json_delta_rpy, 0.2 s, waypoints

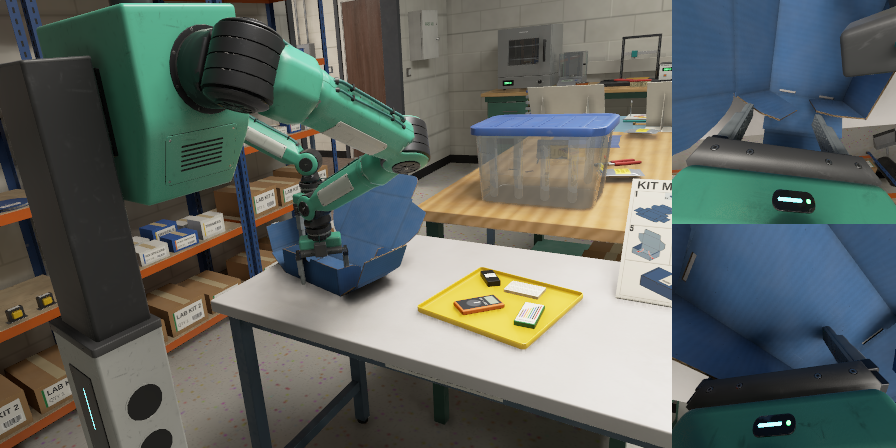R 480 34 13, 2 -1 -100, 67 -74 2, 110. L 595 168 92, -2 0 -100, -99 15 2, 87. Base. Camera -438 -880 590, 70 65 -31, 65 -75 -9

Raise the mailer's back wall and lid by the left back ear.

{"right": {"position": {"x": 2.1, "y": -0.9, "z": -7.3}, "rotation": {"roll": 0.8, "pitch": 0.7, "yaw": -0.8}}, "left": {"position": {"x": -22.0, "y": 3.2, "z": -6.1}, "rotation": {"roll": 0.5, "pitch": 1.7, "yaw": 1.1}, "grip": 0.78}}
